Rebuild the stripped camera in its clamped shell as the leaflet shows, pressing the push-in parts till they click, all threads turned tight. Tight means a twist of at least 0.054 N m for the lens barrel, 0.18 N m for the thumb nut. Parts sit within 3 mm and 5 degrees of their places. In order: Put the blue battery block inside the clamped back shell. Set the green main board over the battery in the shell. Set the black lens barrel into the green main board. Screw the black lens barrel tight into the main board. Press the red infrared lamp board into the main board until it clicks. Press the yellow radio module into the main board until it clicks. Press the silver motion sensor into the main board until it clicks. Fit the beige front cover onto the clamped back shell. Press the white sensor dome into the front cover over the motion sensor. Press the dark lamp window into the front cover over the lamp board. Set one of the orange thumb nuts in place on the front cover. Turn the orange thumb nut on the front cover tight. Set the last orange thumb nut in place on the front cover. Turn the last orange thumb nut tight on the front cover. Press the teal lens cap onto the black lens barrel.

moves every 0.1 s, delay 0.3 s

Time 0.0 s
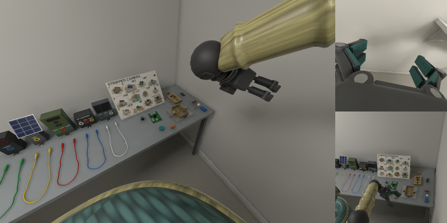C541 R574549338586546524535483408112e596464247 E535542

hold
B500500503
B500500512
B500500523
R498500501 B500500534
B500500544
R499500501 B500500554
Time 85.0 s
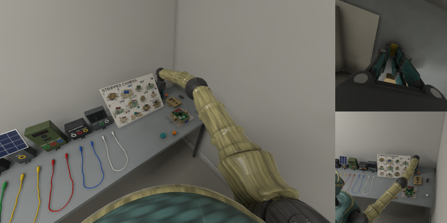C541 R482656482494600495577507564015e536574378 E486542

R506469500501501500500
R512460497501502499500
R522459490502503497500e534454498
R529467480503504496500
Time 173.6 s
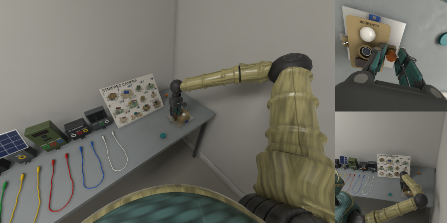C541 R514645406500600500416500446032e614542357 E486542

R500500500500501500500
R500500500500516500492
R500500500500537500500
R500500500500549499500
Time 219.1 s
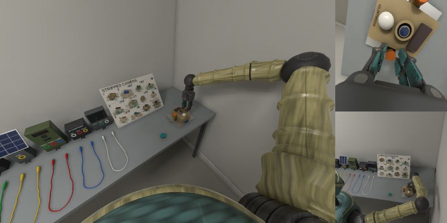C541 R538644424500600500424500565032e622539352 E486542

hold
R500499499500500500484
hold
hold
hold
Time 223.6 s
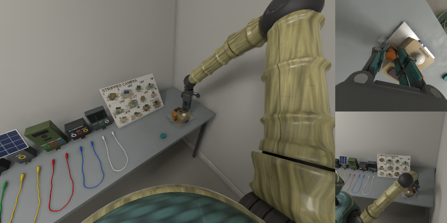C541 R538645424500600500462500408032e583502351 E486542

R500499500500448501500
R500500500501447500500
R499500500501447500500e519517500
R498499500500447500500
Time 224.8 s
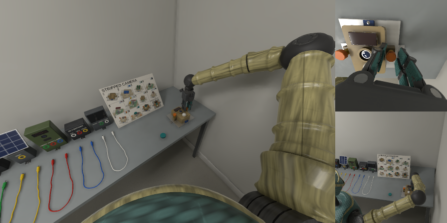C541 R538644424500600500589500546032e613527352 E486542

R499499499500450500500
R499499500500450500500
R500500500500450500500
R500500500500453500500
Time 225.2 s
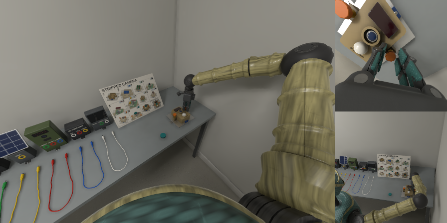C541 R538644424500600500530500595032e618533352 E486542

R500500499500470500500
hold
hold
hold
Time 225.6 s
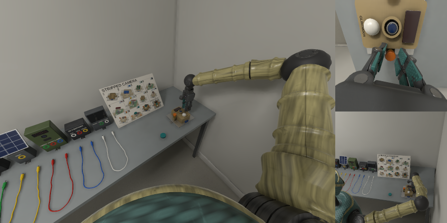C541 R538644424500600500456500590032e621538352 E486542

R499500500500500500483
hold
hold
R499499501
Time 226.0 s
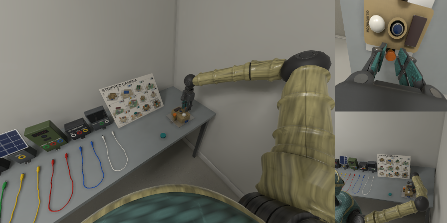C541 R538644424500600500449500586032e621538352 E486542

R499499501500512500500
R499499501500532500492
R499499501500546500500
R499499501500551500500
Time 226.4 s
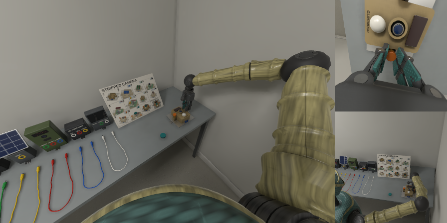C541 R538644424500600500449500586022e621538352 E486542

R499499501500551500500
R499499501500551500500
R499499501500551500500
R499499500500553500500e488483500
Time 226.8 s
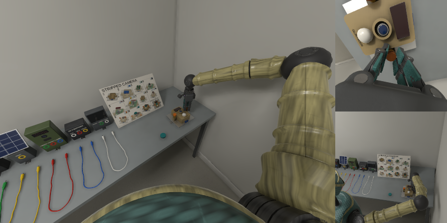C541 R538644424500600499507501600022e619535352 E486542

R498499500500553499500
R498499500500553499500
R498499500500553500500
R499499500500554500500
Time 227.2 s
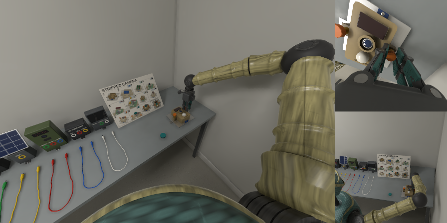C541 R538645424499600500575501566022e615529352 E486542

R499499500500554500500
R498499500500553500500
R498500500500552499500
R498500500500553499500e475479500
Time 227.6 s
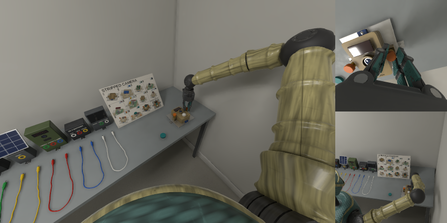C541 R538644424500600500600500491022e609522352 E486542

R498500500500553499500
R498500500500553500500
R498500500500553500500e470479499
R498500500500553500500
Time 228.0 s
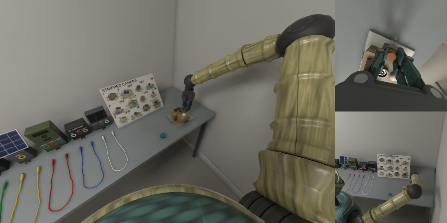C541 R538644424500600500561500421022e601514352 E486542

R498500500499554499500
R498500500499554499500
R499500500500547500500
R499500499501528500500
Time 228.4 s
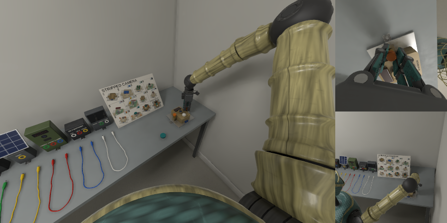C541 R538645424500600500497500400022e589506351 E486542

hold
hold
R498500500500500500510
hold
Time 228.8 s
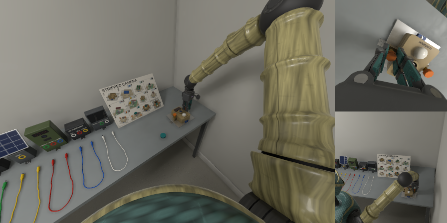C541 R538644425500600500430500428022e579500351 E486542

hold
hold
hold
R500500499500485500500
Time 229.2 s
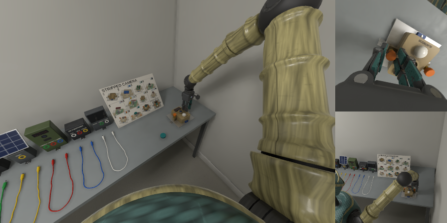C541 R538644425500600500430500429032e578500351 E486542

R500500499500463500500
R501500500500451500500
R501500501500449500500
R499500500500449500500e527517501
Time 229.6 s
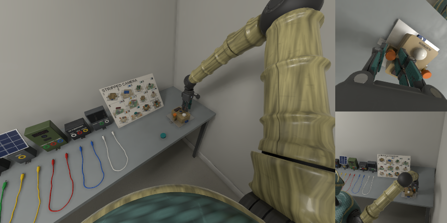C541 R538644424500600500443500418032e580501351 E486542

R499499500500449500500
R500499500500449500500
R500500500501450500500
R500500500501464500500
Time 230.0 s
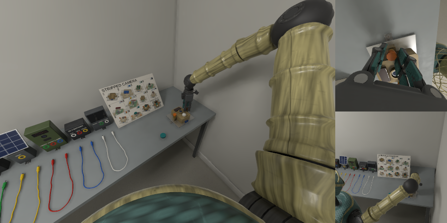C541 R538644424500600500517500402032e593508351 E486542

R499500499500485500500
hold
hold
R500499500500500500484
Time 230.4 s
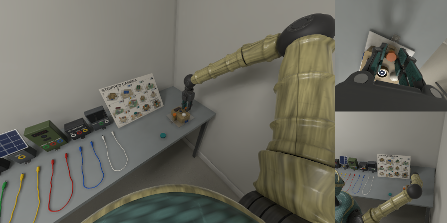C541 R538644424500600500571500429032e602515352 E486542

hold
R500500500
hold
hold
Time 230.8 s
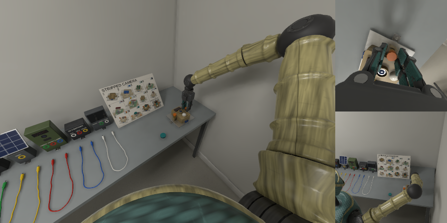C541 R538644424500600500571500430026e603516352 E486542

R499499500500500500492
R499499500500501500500
R499500500500516500500
R499500500500537500500
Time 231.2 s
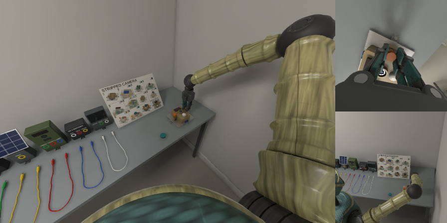C541 R538644424500600500571500430022e603516352 E486542

R498499500500549500500
R498499500500553500500e471478499
R498500500500553500500
R498500500500552499500
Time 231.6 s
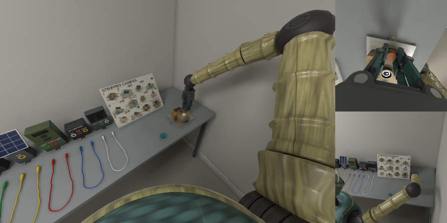C541 R538644424500600500542500409022e600513352 E486542

R499500500500552499500
R499500499500552499500
R499500499500537499500
R499500500500516500500
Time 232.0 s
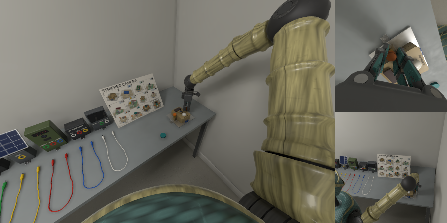C541 R538644425500600500466500406022e588505351 E486542

hold
R499500499500501500500
hold
hold
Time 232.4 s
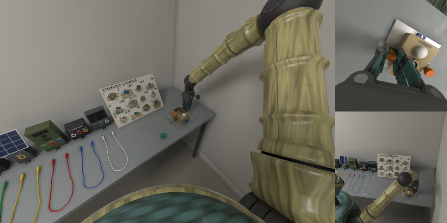C541 R538644425500600500430500429022e578500351 E486542

hold
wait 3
R499500500500500500510
hold
R499500499
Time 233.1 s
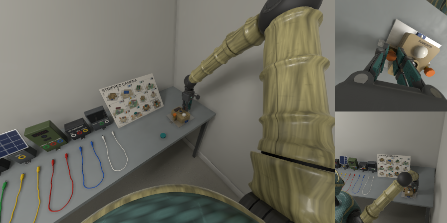C541 R538644424500600500429500429022e578500351 E486542

hold
hold
hold
R499500500500479500500
R499500500500458500500
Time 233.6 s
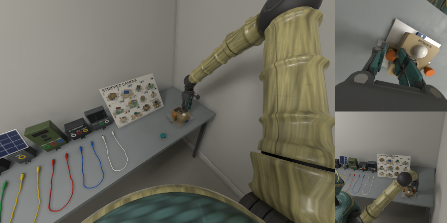C541 R538644424500600500429500429032e578500351 E486542

R501500500500451500500
R501500500500451500500
R500499500500451500500
R499499500501450500500
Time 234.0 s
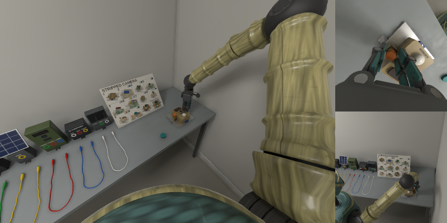C541 R537644424500600500463500407032e584503351 E486542

R500500500500451500500e523517501
R500500500500452500500
R499500500500451501500
R500500499500454500500
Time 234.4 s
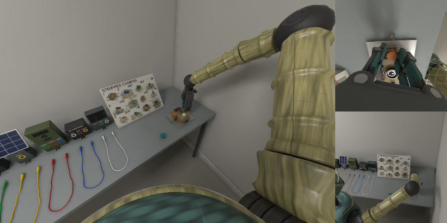C541 R538644424500600500538500407032e597511352 E486542

R500499500500472500500
R499500500500491500500
hold
hold
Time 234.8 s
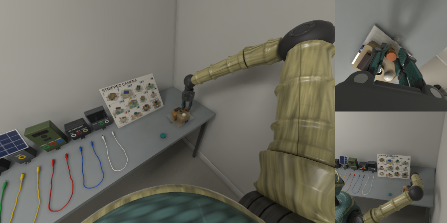C541 R538644424500600500585500448032e606519352 E486542

R500499499500500500484
hold
hold
hold
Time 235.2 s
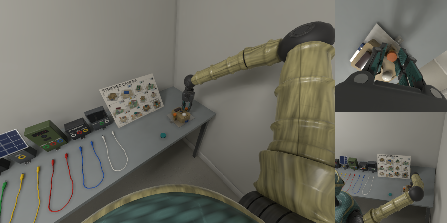C541 R538645424500600500589500455032e607520352 E486542

hold
R499499500500500500492
R499499500500503500500
R499499500500520500500
R498499500500538500500
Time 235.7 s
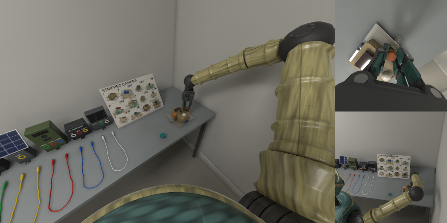C541 R538645424500600500589500455022e607520352 E486542

R498499500501546500500e479481499
R498499500501548500500
R498499500500548500500
R499500500500549500500
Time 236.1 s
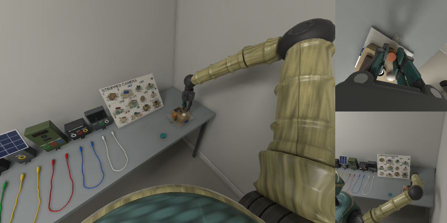C541 R538645424500600500573500432022e604517352 E486542

R499500500500548500500
R498500500500545500500
R499500500500528499500
R499499500500510499500
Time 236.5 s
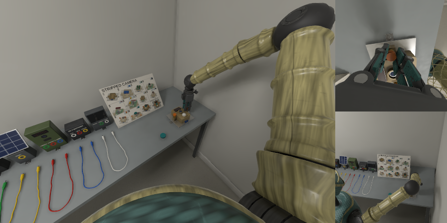C541 R538644424500600500510500401022e594509351 E486542

R499499500500503500500
hold
hold
hold
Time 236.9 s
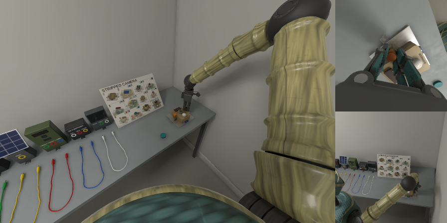C541 R538644424500600500469500405022e588505351 E486542

hold
hold
hold
R498499500500501500510
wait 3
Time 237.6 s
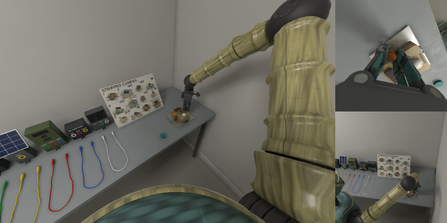C541 R538644424500600500468500405022e587505351 E486542

hold
R500493499
R500483499500499500500
R497471496500496499500
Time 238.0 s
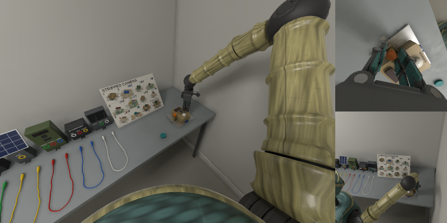C541 R538644424500600500467500405032e587505351 E486542

R493466491499492497532
R488476486499487496500
R486492484499484495500e485488496
R485502482499483494500e480491499
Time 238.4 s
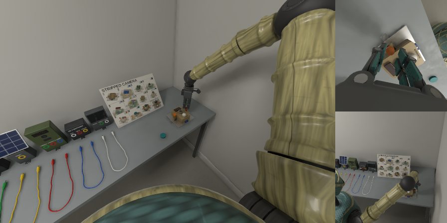C541 R537635423501600500471500404032e588501348 E486542

R484503482499482494500
R485502481500482494500
R485501482501482494500
R484502482501482494500
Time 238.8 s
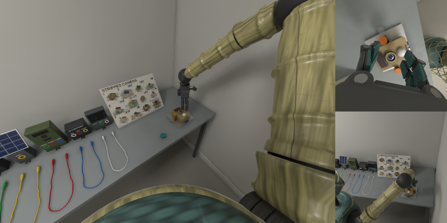C541 R531632416509600500495500400064e583495345 E486542

R484502482501483495500
R485502482501483495500
R486502482501482495500
R485502481502482495500
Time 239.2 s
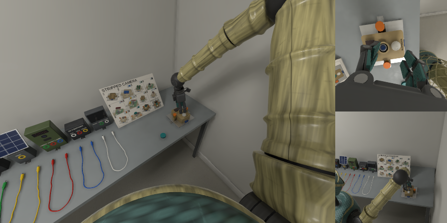C541 R524633408518598505523501403064e575491344 E486542

R484502481503483495500
R484501482503483495500
R484501483503482495500
R485502482503482495500
